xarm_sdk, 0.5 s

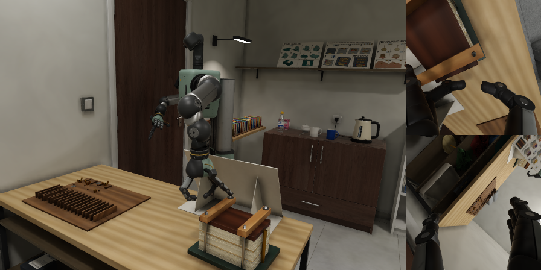R 280 -221 201, 34 76 -56, -31 65 69, 126, tips 0 -76 145, 23 74 147, 0 74 147, -23 74 147. L 286 832 187, -5 1 -100, 99 11 -5, 24, tips 0 22 129, 23 -103 129, 0 -20 131, -23 -102 129. Base. Camera 566 1671 592, -31 -93 -21, -95 31 4
right.set_servo_cartesian([279.6, -221.1, 201.0, 128.9, 27.1, 176.0])
right.set_gripper_position(850)
right.move_thumb(0.0, -75.7, 145.3)
right.move_index(23.0, 74.2, 146.8)
right.move_middle(0.0, 73.9, 146.7)
right.move_ring(-23.0, 73.9, 147.0)
left.set_servo_cartesian([285.9, 832.1, 187.5, -177.4, -0.7, 96.3])
left.set_gripper_position(165)
left.move_thumb(0.0, 21.9, 128.8)
left.move_index(23.0, -102.6, 129.2)
left.move_middle(0.0, -20.3, 130.7)
left.move_ring(-23.0, -102.4, 129.1)
base.move(0.0, 0.0, 0.0)

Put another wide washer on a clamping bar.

right.set_servo_cartesian([279.1, -222.1, 200.9, 128.9, 27.1, 176.0])
right.move_thumb(0.0, -75.6, 145.3)
right.move_index(23.0, 73.7, 146.3)
right.move_middle(0.0, 73.6, 146.8)
right.move_ring(-23.0, 73.8, 147.0)
left.set_servo_cartesian([285.0, 830.9, 188.6, -177.3, -0.8, 96.3])
left.set_gripper_position(166)
left.move_thumb(0.0, 21.4, 128.9)
left.move_index(23.0, -102.6, 129.5)
left.move_middle(0.0, -20.3, 130.6)
left.move_ring(-23.0, -102.5, 129.0)
base.move(43.6, -24.3, -9.3)
